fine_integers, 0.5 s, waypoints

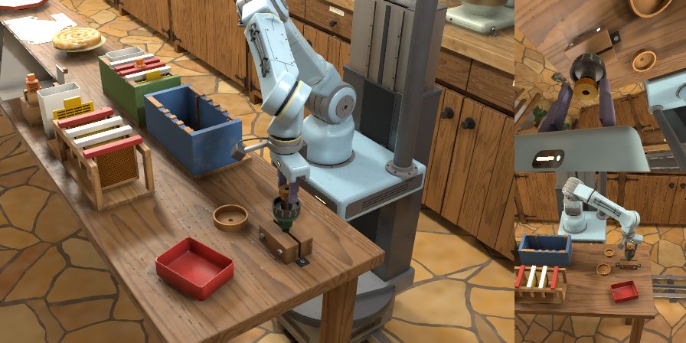R 462 333 968, 0 0 -100, -22 -98 1, 42. Base. Camera 1089 1165 1657, -47 -70 -53, -83 56 0
46218,33286,96832,31176,-3467,-55,4239,0,0,0

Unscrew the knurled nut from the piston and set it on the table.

44973,34484,96818,25494,-18250,-80,4239,-10,3,-1
